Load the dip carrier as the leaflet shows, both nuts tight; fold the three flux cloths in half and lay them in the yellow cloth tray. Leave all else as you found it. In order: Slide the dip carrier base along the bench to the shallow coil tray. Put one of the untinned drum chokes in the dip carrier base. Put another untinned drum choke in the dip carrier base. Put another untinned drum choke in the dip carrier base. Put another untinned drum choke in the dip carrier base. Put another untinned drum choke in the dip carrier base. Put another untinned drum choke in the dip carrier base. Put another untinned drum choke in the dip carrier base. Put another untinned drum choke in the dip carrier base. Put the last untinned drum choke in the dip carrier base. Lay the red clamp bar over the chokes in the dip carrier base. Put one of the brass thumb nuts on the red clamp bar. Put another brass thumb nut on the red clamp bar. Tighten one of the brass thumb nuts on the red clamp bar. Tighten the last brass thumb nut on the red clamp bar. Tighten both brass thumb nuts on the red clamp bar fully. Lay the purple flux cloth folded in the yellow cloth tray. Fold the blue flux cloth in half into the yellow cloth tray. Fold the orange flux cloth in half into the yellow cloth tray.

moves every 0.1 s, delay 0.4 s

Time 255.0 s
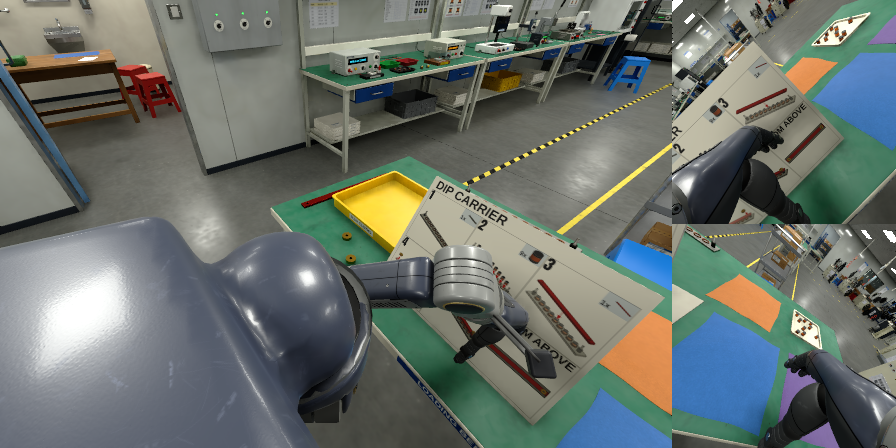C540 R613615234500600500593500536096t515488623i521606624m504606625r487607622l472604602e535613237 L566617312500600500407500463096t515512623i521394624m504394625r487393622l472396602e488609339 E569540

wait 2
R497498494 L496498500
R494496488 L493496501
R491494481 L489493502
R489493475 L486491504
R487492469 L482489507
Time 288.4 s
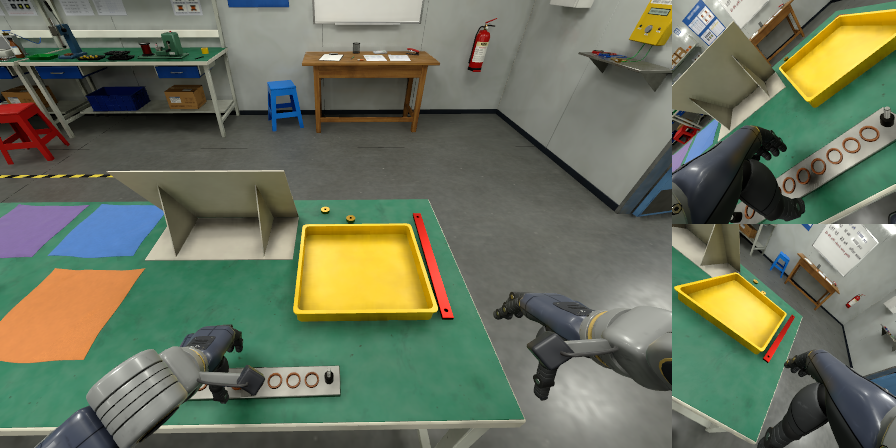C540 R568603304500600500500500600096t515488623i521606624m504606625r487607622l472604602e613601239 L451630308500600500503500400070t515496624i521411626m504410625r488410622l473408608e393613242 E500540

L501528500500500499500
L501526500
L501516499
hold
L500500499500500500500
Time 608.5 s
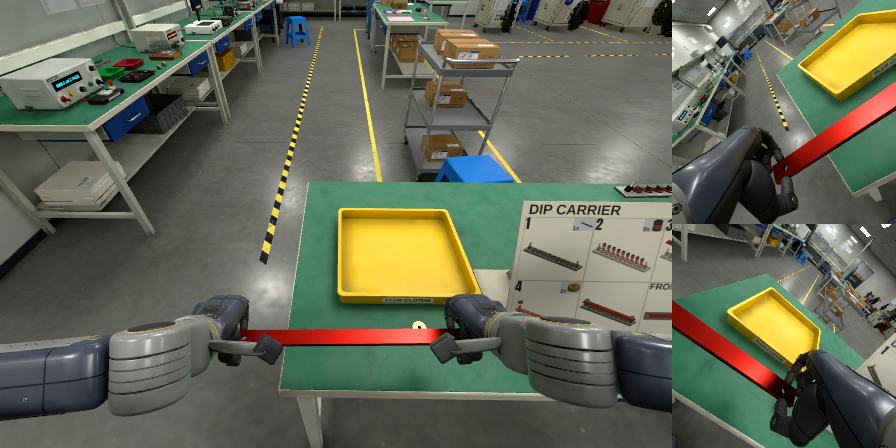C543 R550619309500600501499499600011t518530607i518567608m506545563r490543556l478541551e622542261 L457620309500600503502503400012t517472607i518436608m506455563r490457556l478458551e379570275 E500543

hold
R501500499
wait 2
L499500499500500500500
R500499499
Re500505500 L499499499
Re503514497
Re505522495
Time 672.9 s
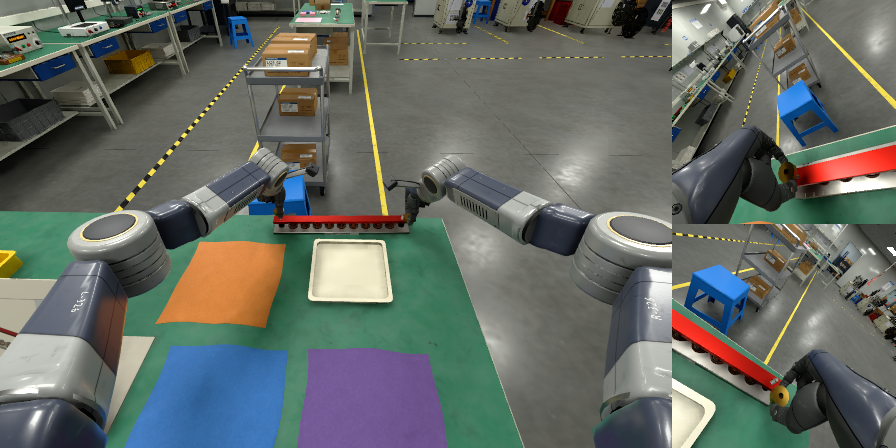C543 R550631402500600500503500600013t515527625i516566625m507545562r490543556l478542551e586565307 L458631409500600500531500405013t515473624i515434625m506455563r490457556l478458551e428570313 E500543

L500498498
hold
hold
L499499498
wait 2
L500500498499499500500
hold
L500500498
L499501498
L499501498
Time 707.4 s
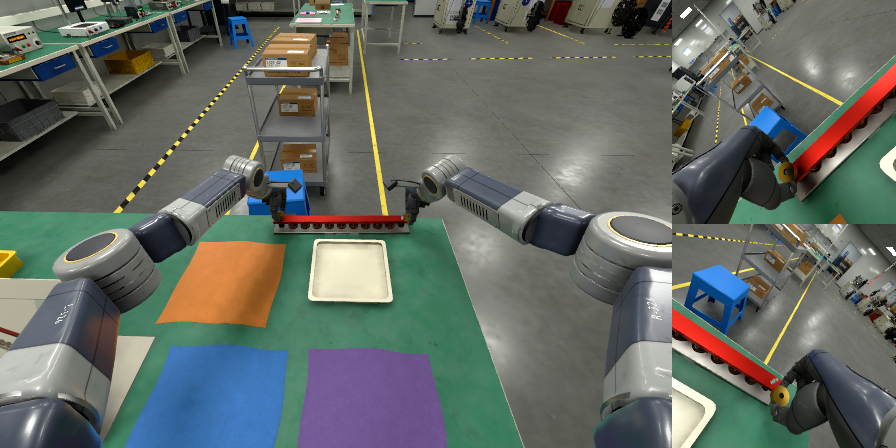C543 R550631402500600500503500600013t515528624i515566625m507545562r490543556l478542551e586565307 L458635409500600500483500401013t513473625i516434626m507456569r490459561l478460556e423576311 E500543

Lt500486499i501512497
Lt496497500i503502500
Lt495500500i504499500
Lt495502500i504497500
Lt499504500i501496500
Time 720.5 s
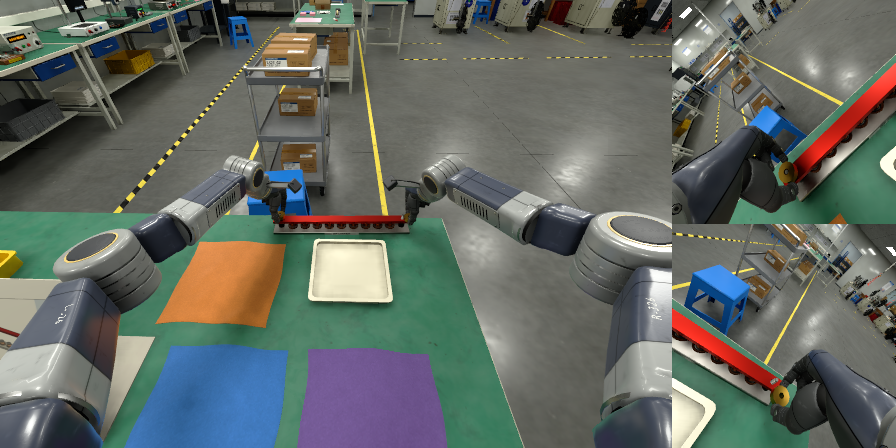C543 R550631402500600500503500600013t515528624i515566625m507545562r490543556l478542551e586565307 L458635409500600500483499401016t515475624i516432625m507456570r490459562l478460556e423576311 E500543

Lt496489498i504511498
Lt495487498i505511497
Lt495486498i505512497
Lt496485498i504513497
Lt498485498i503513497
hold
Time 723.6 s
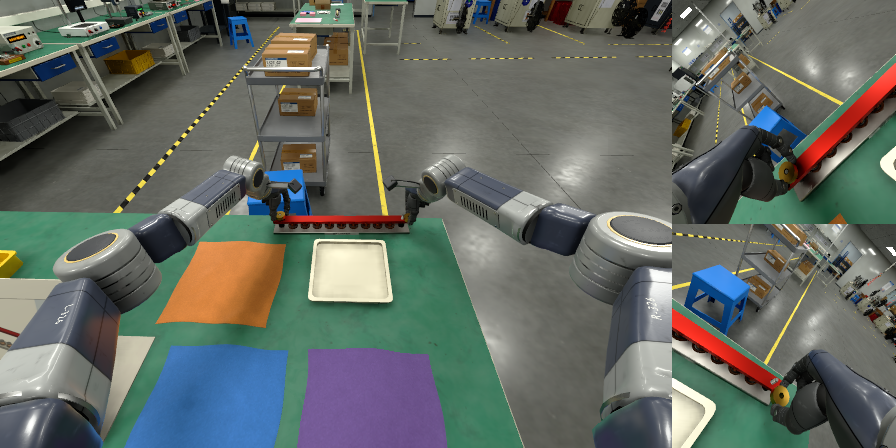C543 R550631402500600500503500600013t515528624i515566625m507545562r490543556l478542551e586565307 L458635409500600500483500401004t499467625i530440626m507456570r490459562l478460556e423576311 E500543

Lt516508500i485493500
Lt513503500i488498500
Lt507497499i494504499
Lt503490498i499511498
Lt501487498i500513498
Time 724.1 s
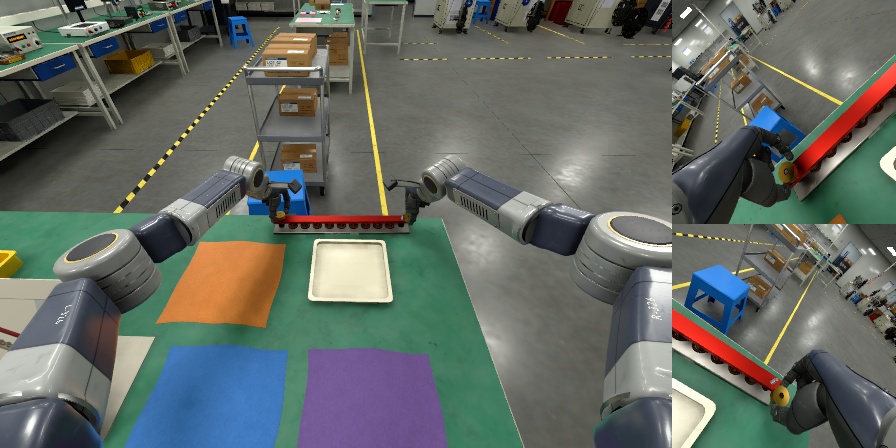C543 R550631402500600500503500600013t515528624i515566625m507545562r490543556l478542551e586565307 L458635409500600500483499401016t505474625i524431626m507456570r490459562l478460556e423576311 E500543

Lt498489498i501511498
Li502510498
Lt497489498i504510497
Lt496489498i505511497
Lt495487498i505511497
Lt496486498i505512497
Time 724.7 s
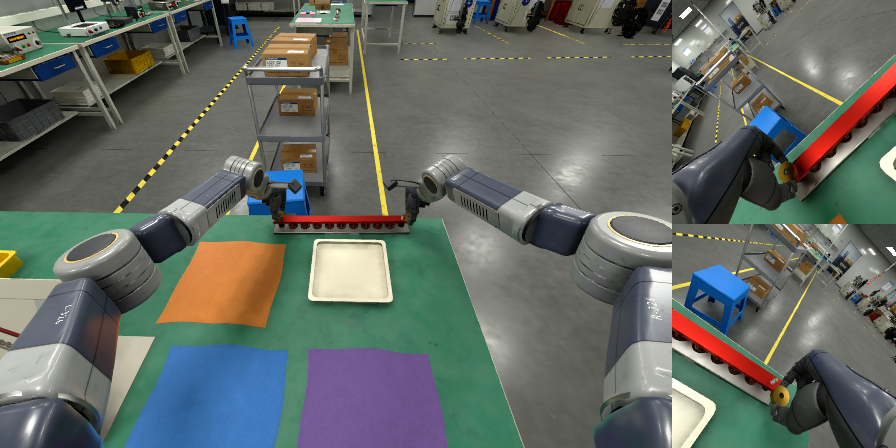C543 R550631402500600500503500600013t515528624i515566625m507545562r490543556l478542551e586565307 L458635409500600500483500401013t514473624i515434625m507456570r490459562l478460556e423576311 E500543

Lt497486498i504513497
Lt498485498i502513497
Li500513497
Lt496498500i503501500
Lt495501500i505498500
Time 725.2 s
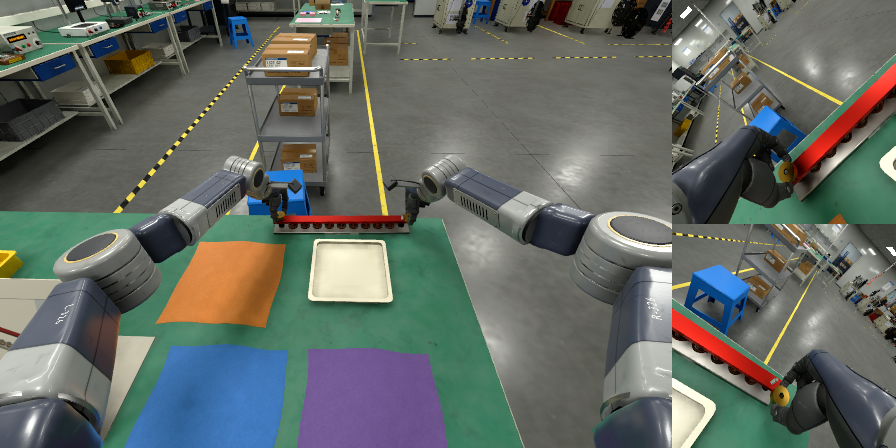C543 R550631402500600500503500600013t515528624i515566625m507545562r490543556l478542551e586565307 L458635409500600499483499401010t507471625i523436625m507456570r490459562l478460556e423576311 E500543

Lt496503500
Lt502506500i499494500
Lt509508500i491492500
Lt515508500i485492500
Lt515506500i486495500
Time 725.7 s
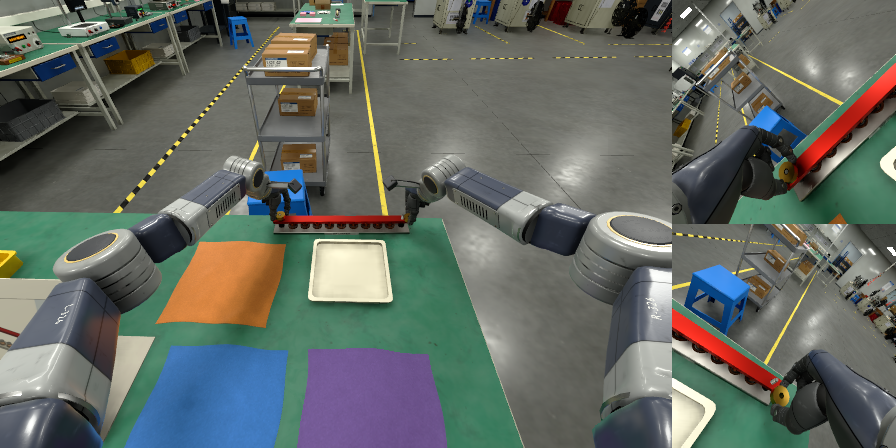C543 R550631402500600500503500600013t515528624i515566625m507545562r490543556l478542551e586565307 L458635409500600500483500401005t498467625i531439625m507456570r490459562l478460556e423576311 E500543

Lt509500499i491502499
Lt504492499i497508499
Lt501487498i500513498
Lt499489498i502512498
Lt498490498
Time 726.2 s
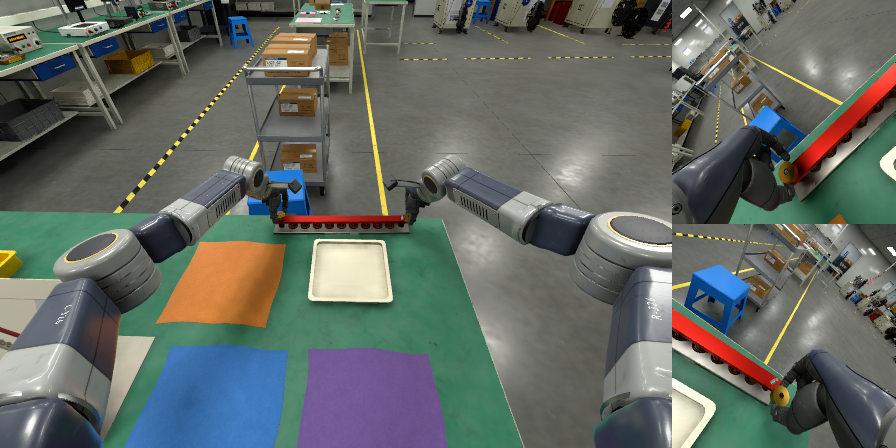C543 R550631402500600500503500600013t515528624i515566625m507545562r490543556l478542551e586565307 L458635409500600500483499401019t511476625i518429625m507456570r490459562l478460556e423576311 E500543

Li503510498
Lt496489498i504511498
Lt495488498i505511497
Lt495487498i505512497
Lt496486498i504513497
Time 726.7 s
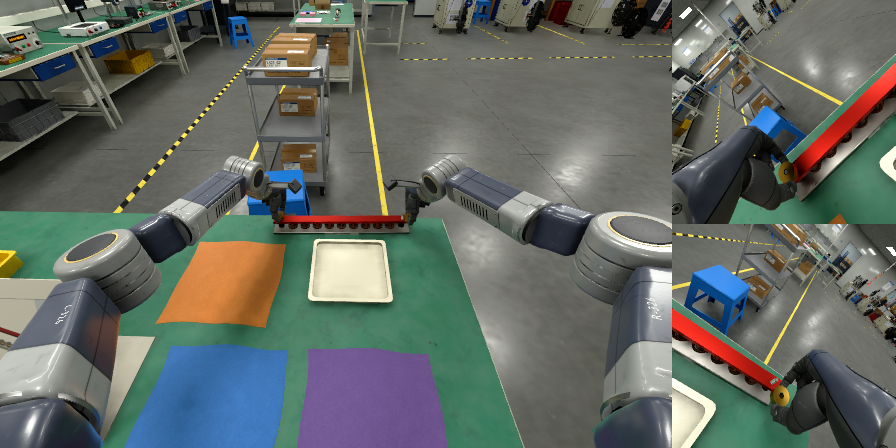C543 R550631402500600500503500600013t515528624i515566625m507545562r490543556l478542551e586565307 L458635409500600500483500401013t514473624i516434625m507456570r490459562l478460556e423576311 E500543

Lt498485498i503513497
Li501513497
Lt496497500i503502500
Lt496500500i504499500
Lt495502500i504498500
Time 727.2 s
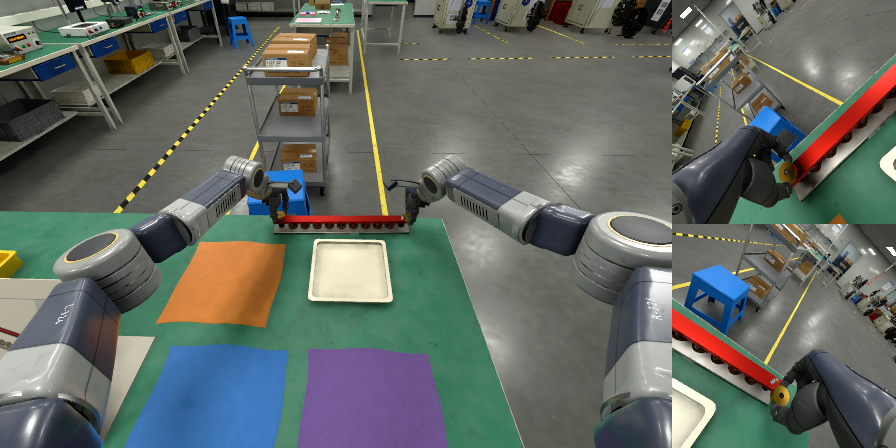C543 R550631402500600500503500600013t515528624i515566625m507545562r490543556l478542551e586565307 L458635409500600500483500401009t505470625i524436626m507456570r490459562l478460556e423576311 E500543

Lt499504500i501496500
Lt506507500i495493500
Lt514508500i488492500
Rt500509498i502490497 Lt516507500i485494500
Lt512502499i489499499
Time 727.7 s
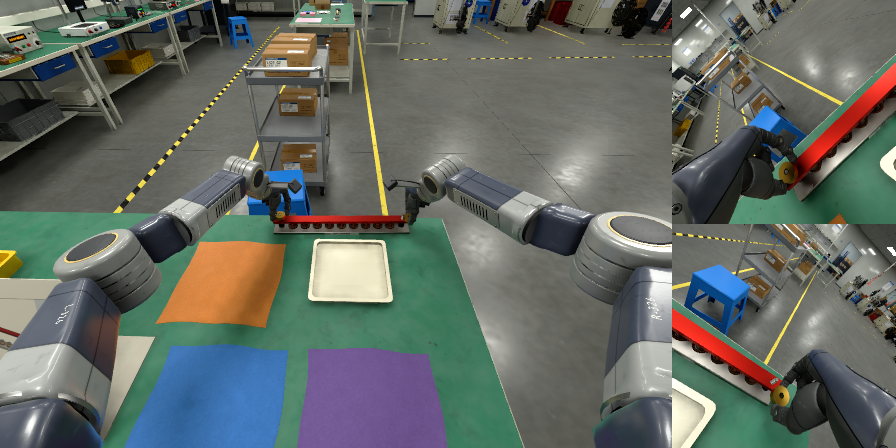C543 R550631402500600500503500600013t515528624i515566625m507545562r490543556l478542551e586565307 L458635409500600500483499401006t497468625i531438626m507456570r490459562l478460556e423576311 E500543

Lt506495499i495505499
Lt502489498i499511498
Lt501488498i501512498
Lt498490498
Lt498490498i503510498
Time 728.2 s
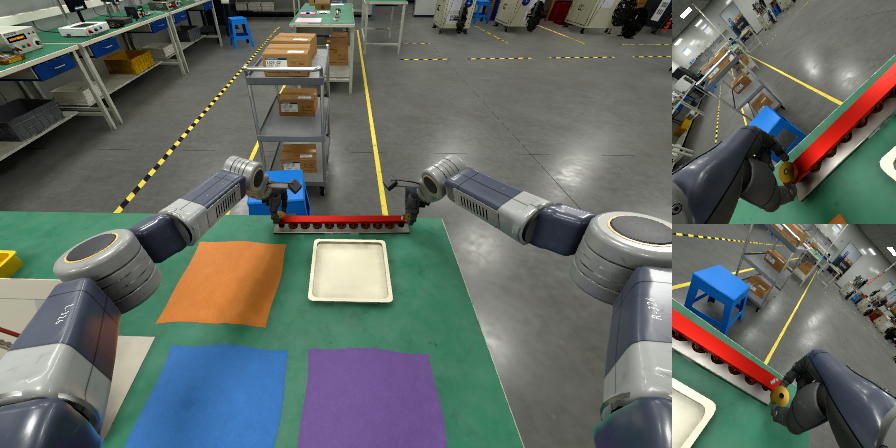C543 R550631402500600500503500600013t514527624i516566625m507545562r490543556l478542551e586565307 L458635409500600500483499401019t513476625i517430625m507456570r490459562l478460556e423576311 E500543

Lt497489498i504510497
Lt496488498i505511497
Rt502509498 Lt495487498i505512497
Lt495486498i504512497
Lt497486498i503513497
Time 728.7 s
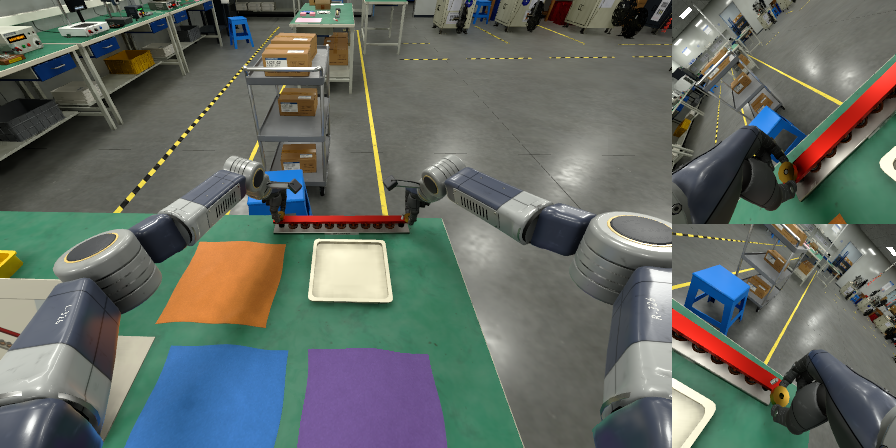C543 R550631402500600500503500600013t514527624i516565625m507545562r490543556l478542551e586565307 L458635409500600500483500401013t513473624i517434625m507456570r490459562l478460556e423576311 E500543

Lt499486498i501513497
Lt501486499
Lt496499500i504501500
Lt495502500i505498500
Lt497503500i504496500
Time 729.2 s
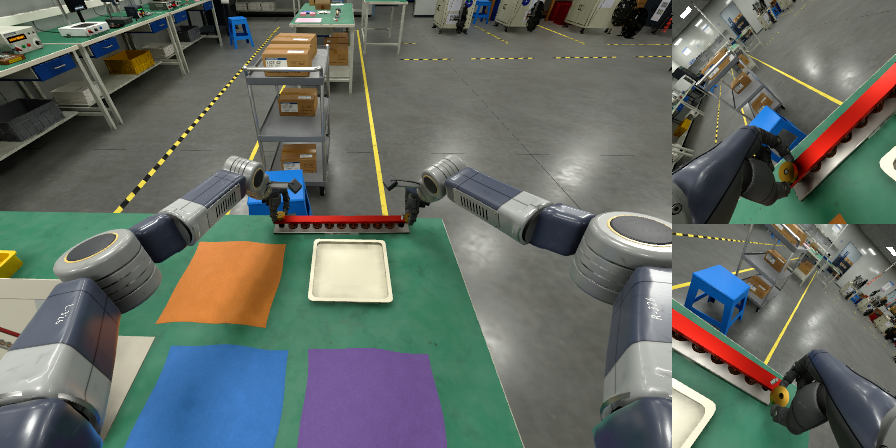C543 R550631402500600500503500600013t514527624i516565625m507545562r490543556l478542551e586565307 L458635409500600499483499401007t503469624i527438625m507456570r490459562l478460556e423576311 E500543

Lt503506500i498493500
Lt511508500i490492500
Lt516508500i485493500
Lt513504499i486497500
Lt508498499i492503499
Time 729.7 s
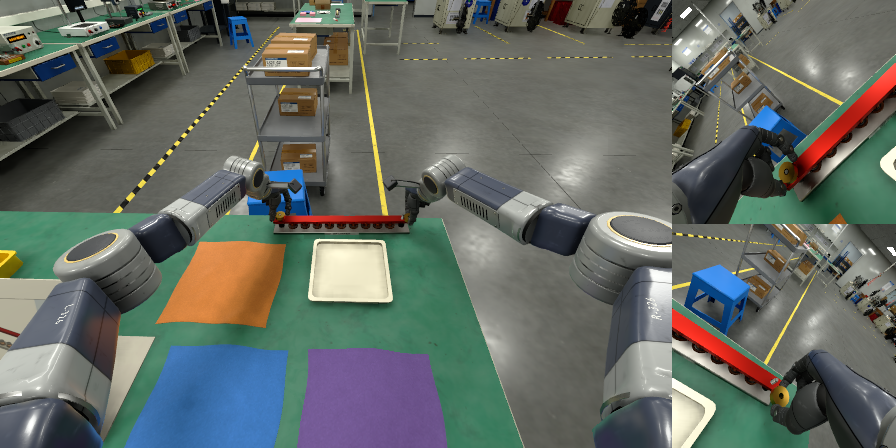C543 R550631402500600500503500600013t515527624i516565625m507545562r490543556l478542551e586565307 L458635409500600500483500401008t497469625i533437625m507456570r490459562l478460556e423576311 E500543

Rt502509498i500491498 Lt504491499i498509499
Lt502488498i501512498
Lt499489498i502511498
Lt498490498
Lt497490498i503510498
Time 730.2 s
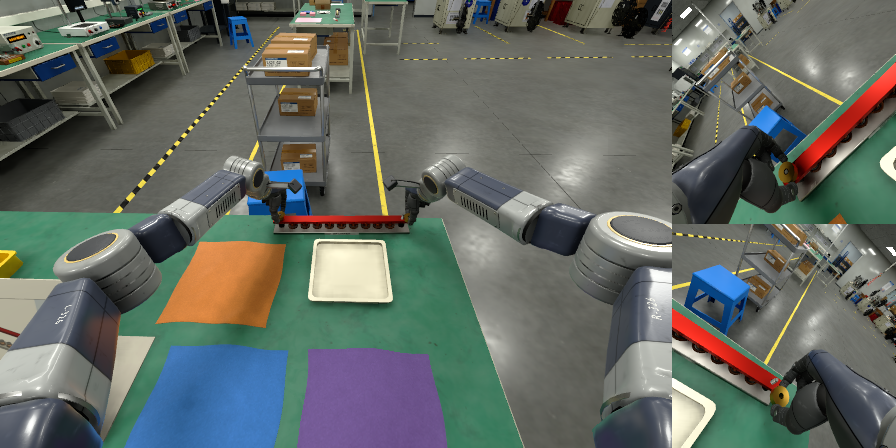C543 R550631402500600500503500600013t515527624i516565625m507545562r490543556l478542551e586565307 L458635409500600500483499401016t514475624i515432625m507456570r490459562l478460556e423576311 E500543

Lt496489498i504511498
Lt495488498i505511497
Lt495487498i505512497
Lt496486498i504513497
Lt498485498i502513497
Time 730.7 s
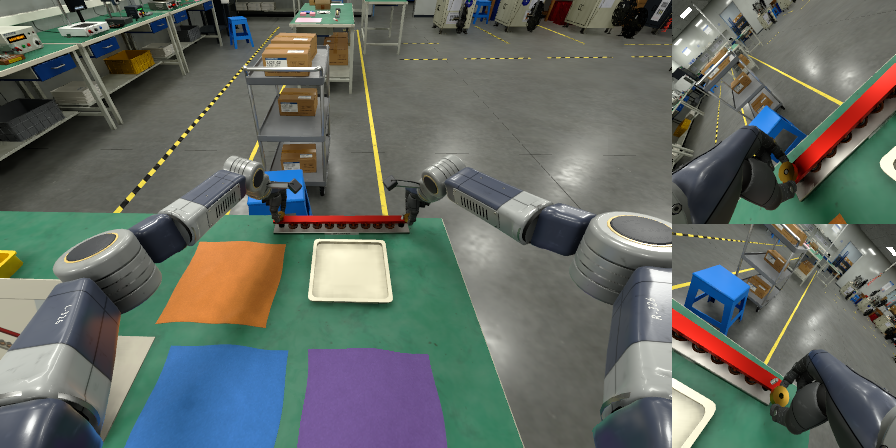C543 R550631402500600500503500600013t515527624i515566625m507545562r490543556l478542551e586565307 L458635409500600500483500401013t513472625i517434625m507456570r490459562l478460556e423576311 E500543

Li500512497
Lt496498500i503502500
Lt495501500i505499500
Lt496502500i505498500
Lt500504500i500495500
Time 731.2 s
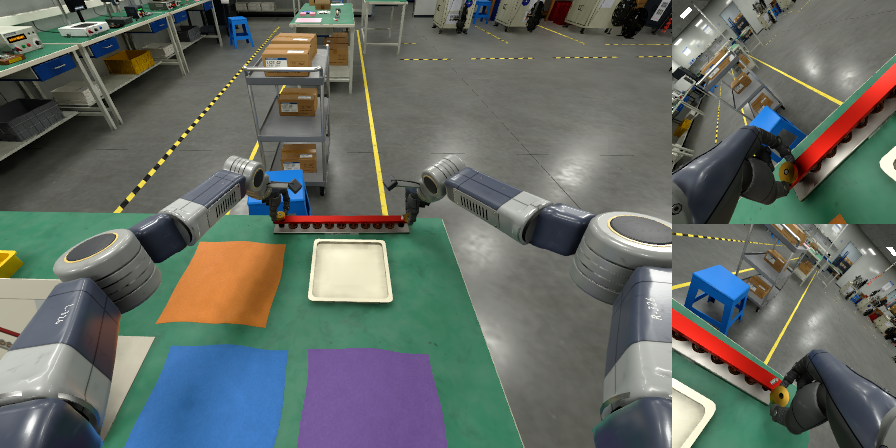C543 R550631402500600500503500600013t515527624i515566625m507545562r490543556l478542551e586565307 L458635409500600500483500401006t502468624i527439625m507456570r490459562l478460556e423576311 E500543

Lt508507500i493492500
Lt514508500i486492500
Lt515507500i485494500
Lt510501500i490500500
Lt505494499i496507499
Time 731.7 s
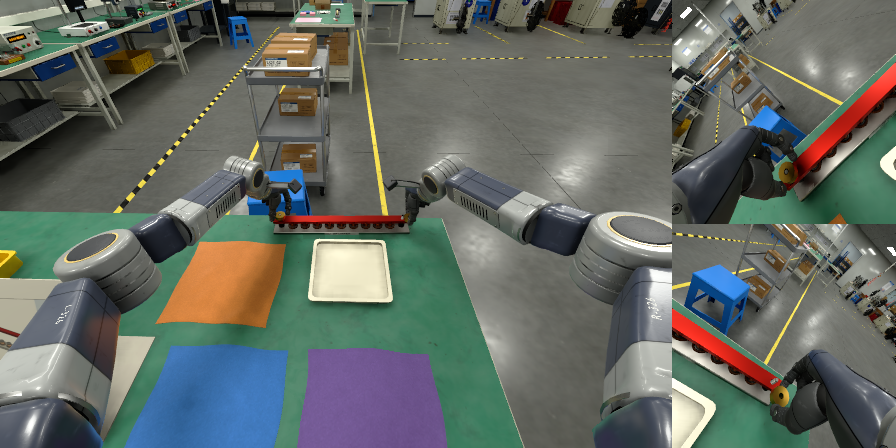C543 R550631402500600500503500600013t515527624i515566625m507545562r490543556l478542551e586565307 L458635409500600500483499401009t498470625i531436625m507456570r490459562l478460556e423576311 E500543

Lt502488498i500512498
Rt500510498 Lt499488498i501512498
Li502510498
Lt498490498i503510498
Lt497489498i504511497
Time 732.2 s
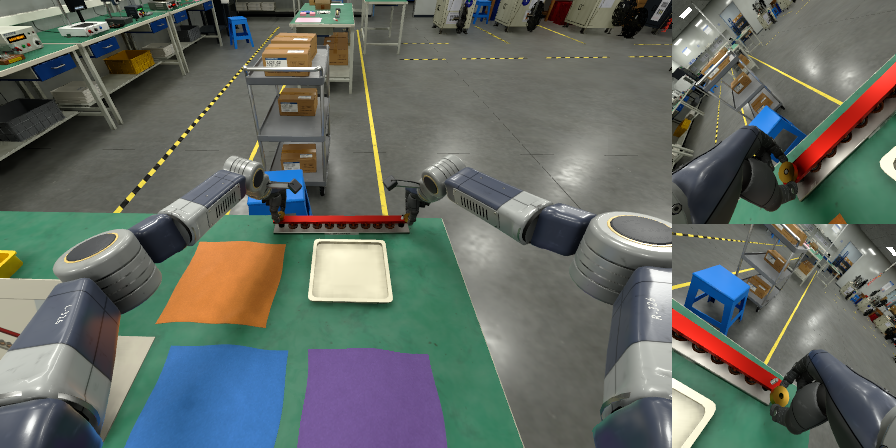C543 R550631402500600500503500600013t515527624i515566625m507545562r490543556l478542551e586565307 L458635409500600500483499401014t514474624i515433625m507456570r490459562l478460556e423576311 E500543

L500500499t496488498i505511497
Lt495487498i505512497
Lt496486498i504512497
Lt498485498i503512497
Lt500486498i502512497
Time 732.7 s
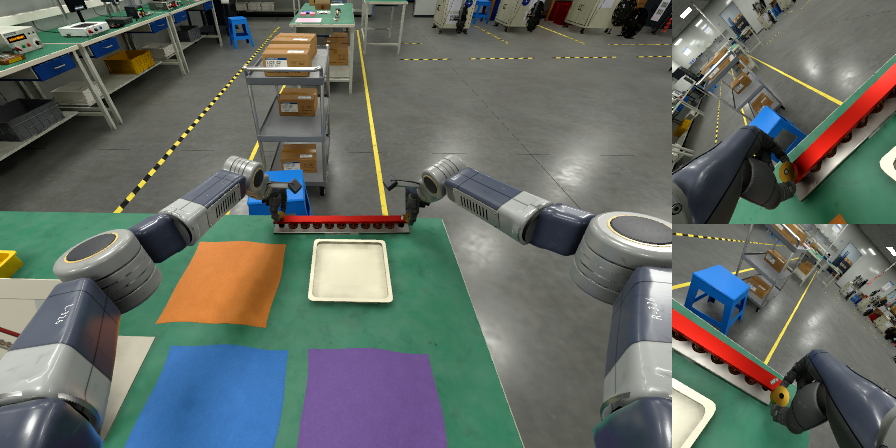C543 R550631402500600500503500600013t514527625i515566625m507545562r490543556l478542551e586565307 L458635409500600500483500401012t511472625i518434626m507456570r490459562l478460556e423576311 E500543

Lt496496500i504503500
L500499498t496499500i504500500
Lt495502500i504497500
Lt499503500i502496500
Lt505507500i496493500
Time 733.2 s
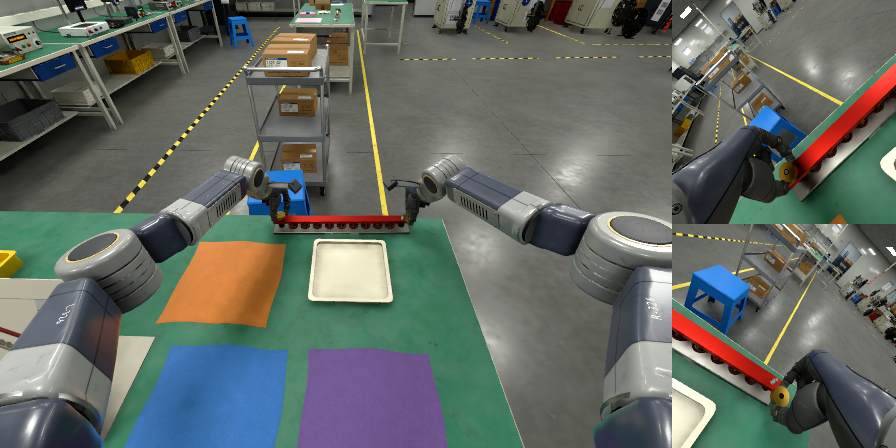C543 R550631402500600500503500600013t514527625i515566625m507545562r490543556l478542551e586565307 L458635409500600499483499401005t501467625i528440625m507456570r490459562l478460556e423576311 E500543

Lt512508500i488492500
Lt516508500i485493500
Lt513503499i488498500
Lt507497499i494504499
Lt503490498i499510498
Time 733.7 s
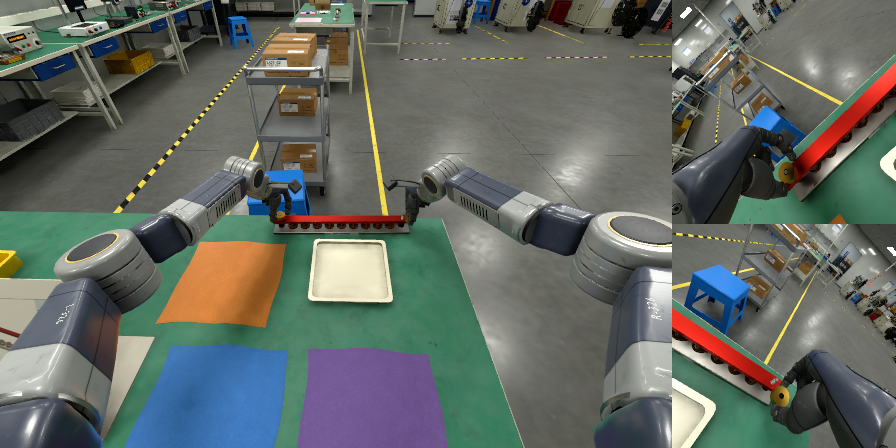C543 R550631402500600500503500600013t514527625i515566625m507545562r490543556l478542551e586565307 L458635409500600500483499401011t500471625i529434625m507456570r490459562l478460556e423576311 E500543

Lt501488498i501512498
Lt498489498i501510498
Li502510498
Lt497489498i504510498
Lt496488498i505511498
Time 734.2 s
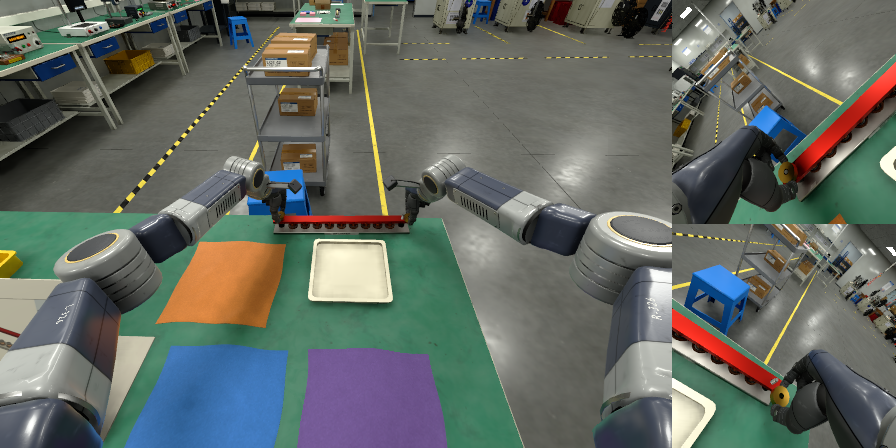C543 R550631402500600500503500600013t514527625i515566625m507545562r490543556l478542551e586565307 L458635409500600499483499401014t515473624i516434624m507456570r490459562l478460556e423576311 E500543

Lt495487498i505511497
Lt495486498i504512497
Lt497485498i503512497
Lt499485498i502513497
hold
Lt496498500i503501500
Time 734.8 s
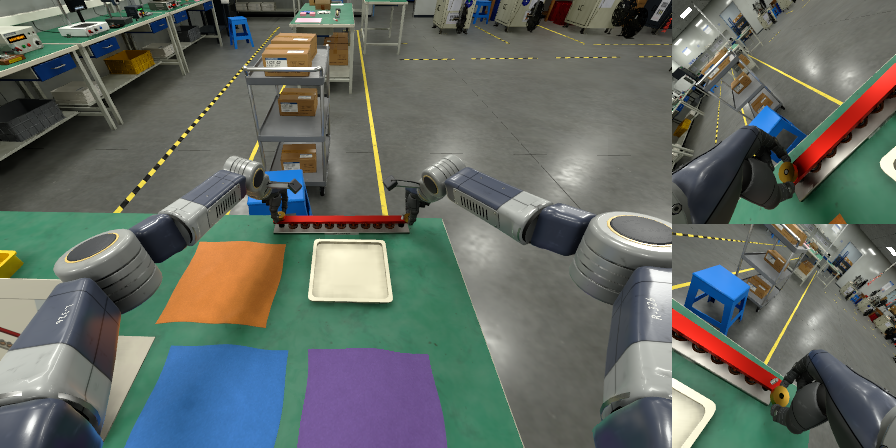C543 R550631402500600500503500600013t514527625i515566625m507545562r490543556l478542551e586565307 L458635409500600500483500401011t509472625i521435625m507456570r490459562l478460556e423576311 E500543

Lt495501500i505498500
Lt496502500i504497500
Lt502505500i499494500
Lt509508500i491492500
Lt515509500i485492500
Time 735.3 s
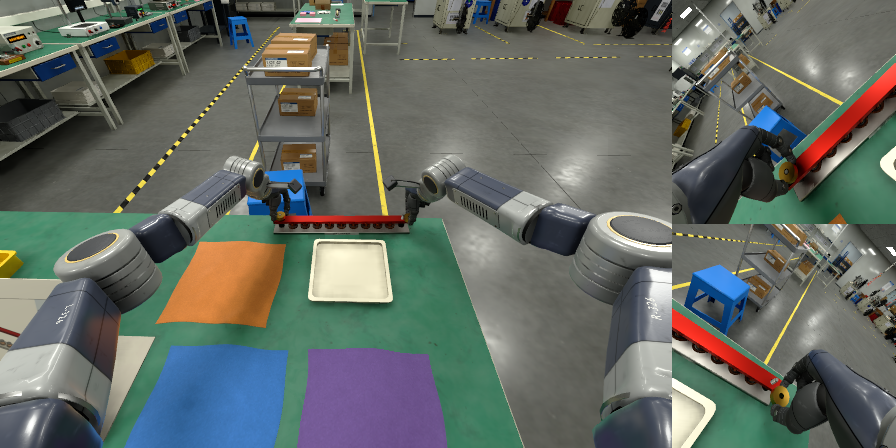C543 R550631402500600500503500600013t514527625i515566625m507545562r490543556l478542551e586565307 L458635409500600500483500401004t500467625i529440625m507456570r490459562l478460556e423576311 E500543

Lt515506500i486495500
Lt509500499i491502499
Lt504492499i497508499
Lt501487498i500513498
Lt499489498i502511498
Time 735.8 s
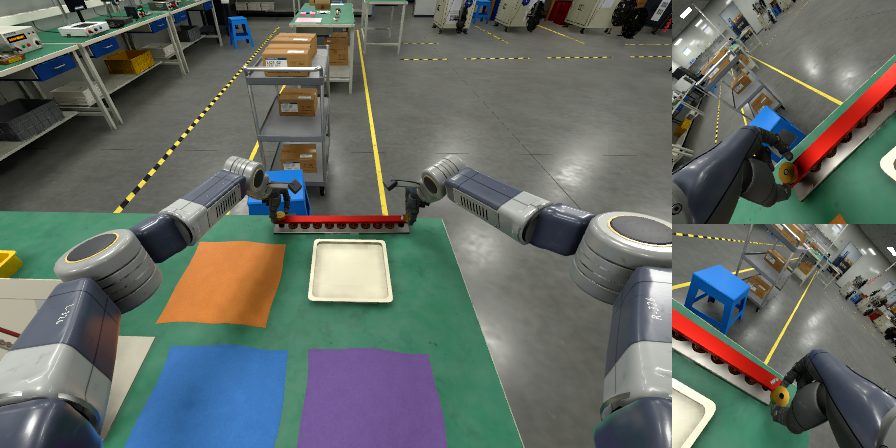C543 R550631402500600500503500600013t514527625i515566625m507545562r490543556l478542551e586565307 L458635409500600500483499401016t506475625i524431625m507456570r490459562l478460556e423576311 E500543

Lt498490498i502510498
Lt497489498i503510498
Lt496489498i504510498
Lt495488498i505511498
Lt496487498i506512497
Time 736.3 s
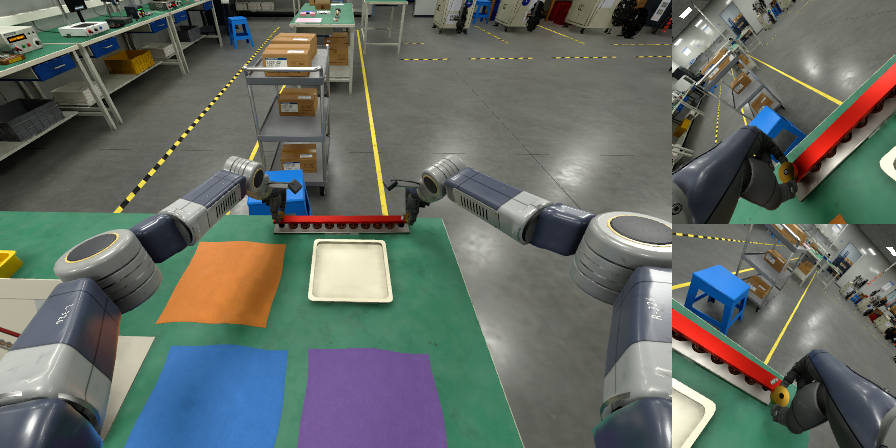C543 R550631402500600500503500600013t514527625i515566625m507545562r490543556l478542551e586565307 L458635409500600500483500401013t514473625i515434625m507456570r490459562l478460556e423576311 E500543

Lt497486498i505512497
Lt498485498i503513497
hold
Lt496497500i503502500
Lt495500500i504499500
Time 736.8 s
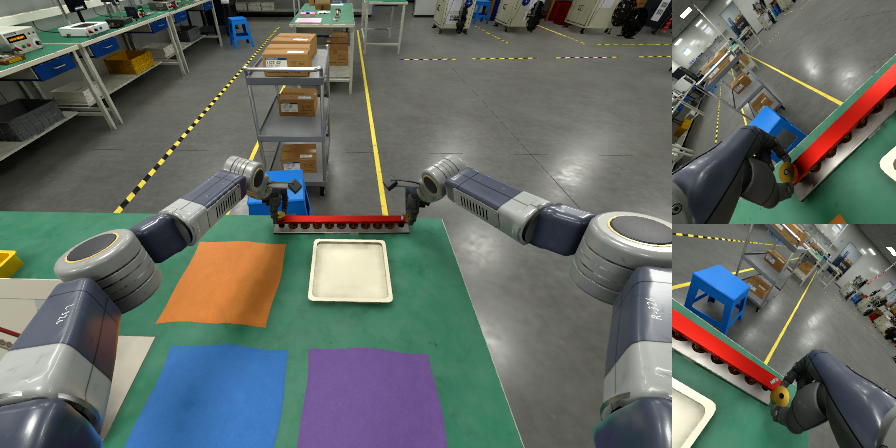C543 R550631402500600500503500600013t514527625i515566625m507545562r490543556l478542551e586565307 L458635409500600500483500401011t507472625i522436626m507456570r490459562l478460556e423576311 E500543

Lt495501500i504498500
Lt499504500i501495500
Lt506507500i494493500
Lt513509500i487492500
Lt516507500i485494500
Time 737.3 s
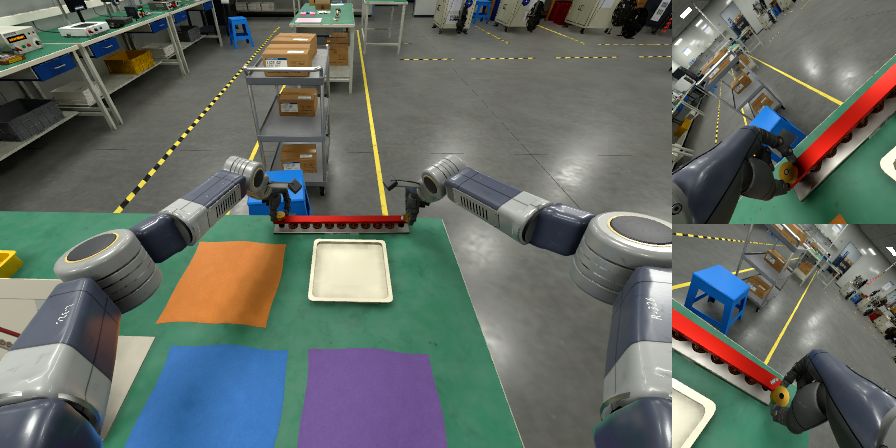C543 R550631402500600500503500600013t514527625i515566625m507545562r490543556l478542551e586565307 L458635409500600500483500401005t499468625i530440625m507456570r490459562l478460556e423576311 E500543

Lt512502500i489499500
Lt506495499i495505499
Lt503489498i500511498
Lt501487498i501512498
Lt499489498i502510498
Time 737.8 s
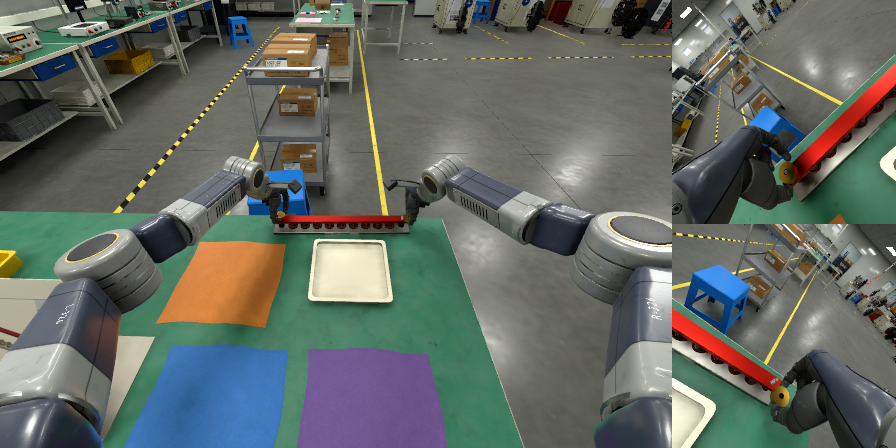C543 R550631402500600500503500600013t514527625i515566625m507545562r490543556l478542551e586565307 L458635409500600500483499401018t509476625i520430625m507456570r490459562l478460556e423576311 E500543

Lt497490498
Lt497489497i504510497
Lt496488497i505511497
Lt495487498i505511497
Lt496486498i505512497
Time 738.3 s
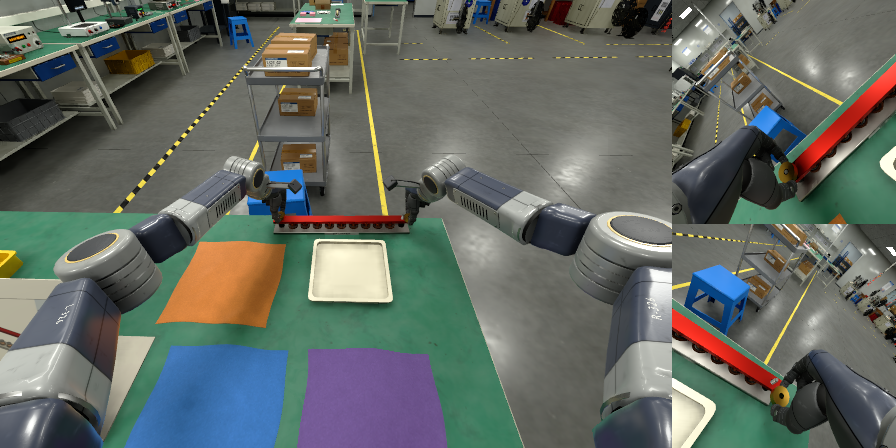C543 R550631402500600500503500600013t514527625i515566625m507545562r490543556l478542551e586565307 L458635409500600500483500401013t514473625i516434625m507456570r490459562l478460556e423576311 E500543

Lt497485498i503513497
Lt499485498i502513497
hold
Lt496499500i503500500
Lt495502500i504497500
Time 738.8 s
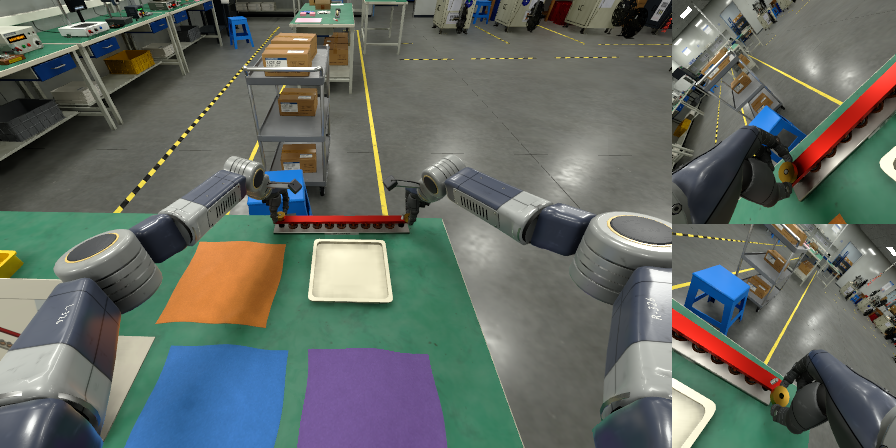C543 R550631402500600500503500600013t514527625i515566625m507545562r490543556l478542551e586565307 L458635409500600499483499401009t505470625i525437625m507456570r490459562l478460556e423576311 E500543

Lt497503500i503496500
Lt503506500i498494500
Lt510508500i490492500
Lt515508500i485493500
Lt514504500i487497500
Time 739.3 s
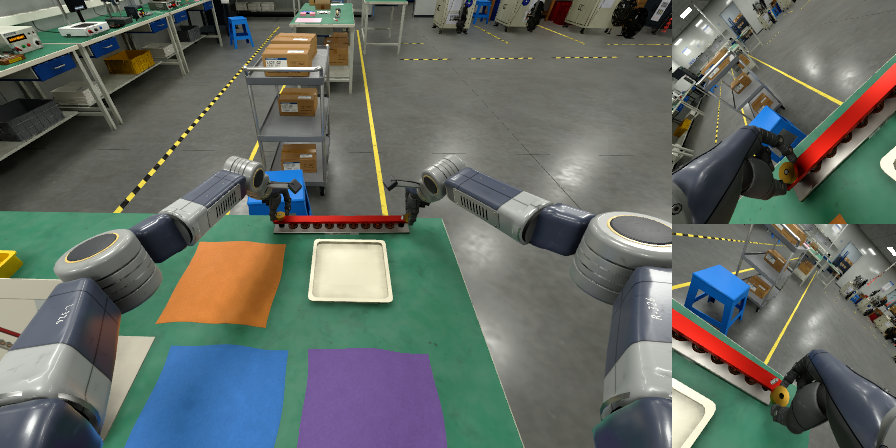C543 R550631402500600500503500600013t514527625i515566625m507545562r490543556l478542551e586565307 L458635409500600500483500401006t497468625i531438625m507456570r490459562l478460556e423576311 E500543

Lt509498500i493503500
Lt504491499i498509499
Lt501487498i500512498
Lt498489498i501511498
Li502510498
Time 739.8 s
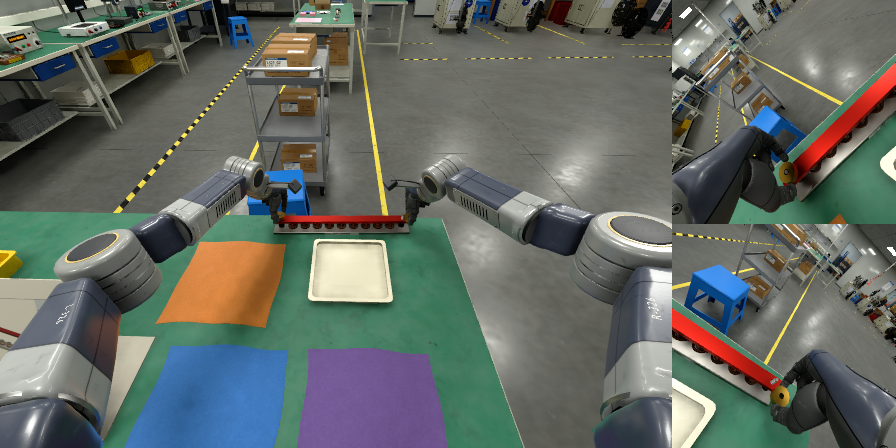C543 R550631402500600500503500600013t514527625i515566625m507545562r490543556l478542551e586565307 L458635409500600500483500401019t513476625i516430625m507456570r490459562l478460556e423576311 E500543

Lt497489498i503510498
Lt497488497i505511497
Lt495487497i505511497
Lt495486498i505512497
Lt496485498i504512497
Lt498485498i503513497
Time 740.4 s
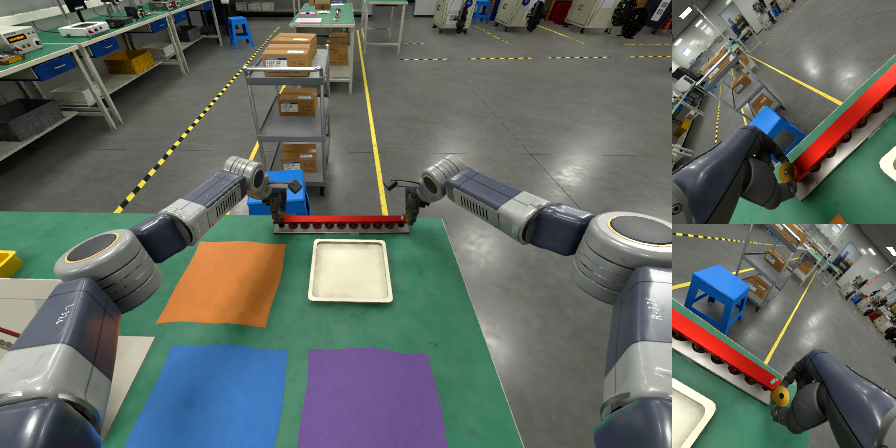C543 R550631402500600500503500600013t514527625i515566625m507545562r490543556l478542551e586565307 L458635409500600500483500401013t513473625i516434625m507456570r490459562l478460556e423576311 E500543

Lt500486498
Lt496498500i503502500
Lt495501500i504499500
L500500498t496502500i504497500
Lt500505500i500495500
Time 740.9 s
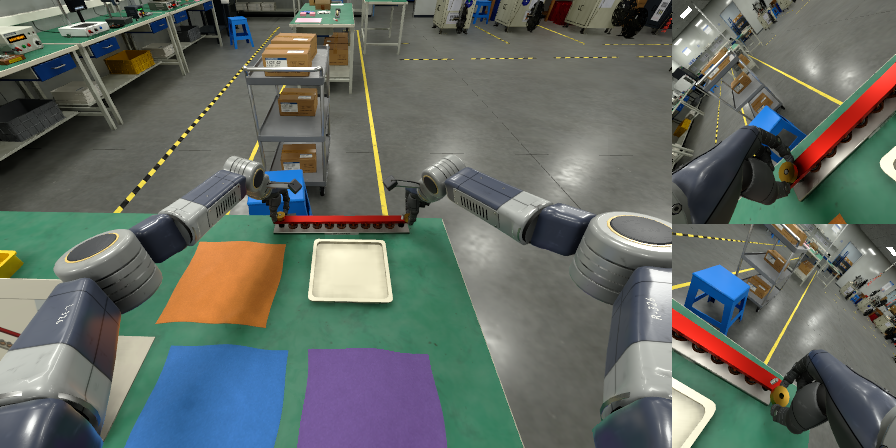C543 R550631402500600500503500600013t514527625i515566625m507545562r490543556l478542551e586565307 L458635409500600500483499401006t503468625i527438625m507456570r490459562l478460556e423576311 E500543

Lt508507500i493492500
Lt514508500i486492500
Lt515507500i485494500
Lt510501500i490500500
Lt505494499i496507499
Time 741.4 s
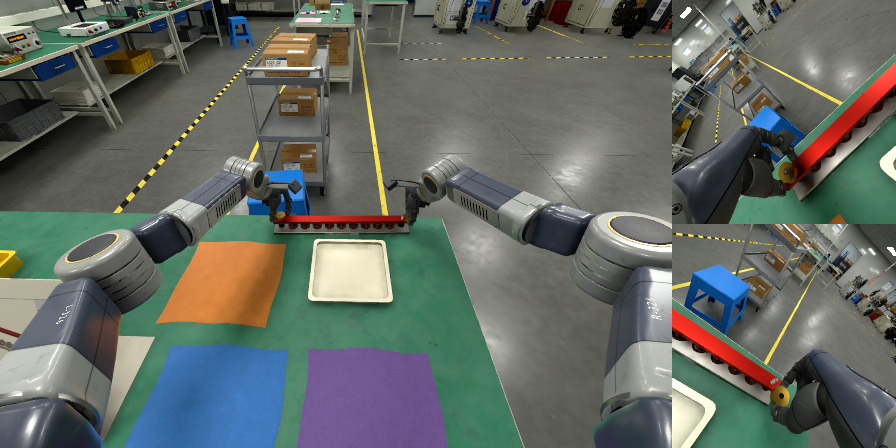C543 R550631402500600500503500600013t514527625i515566625m507545562r490543556l478542551e586565307 L458636409500600500483499401008t497469625i532437625m507456570r490459562l478460556e423576311 E500543

Lt502488498i500512498
Lt499488498i501512498
Li502511498
Lt498490498i503510498
Lt497489497i504511497
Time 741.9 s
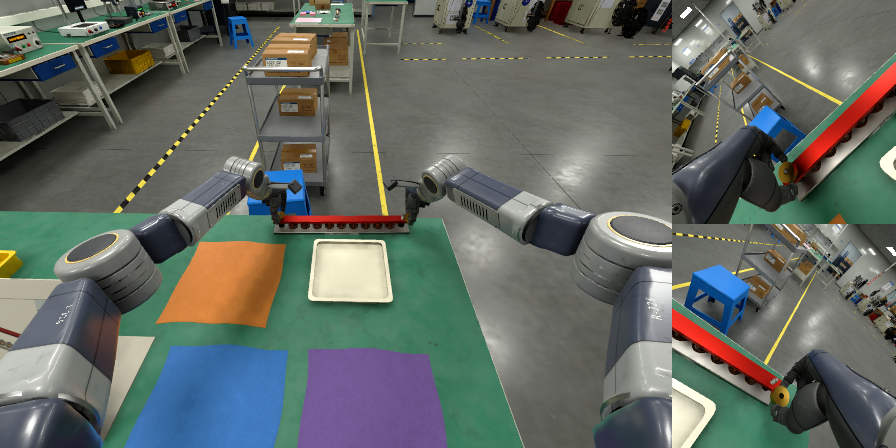C543 R550631402500600500503500600013t514527625i515566625m507545562r490543556l478542551e586565307 L458636409500600500483499401016t514475625i515431625m507456570r490459562l478460556e423576311 E500543

Lt496488498i505511497
Lt496487498i506512497
Lt496486498i505512497
Lt497485498i503513497
Li501513497
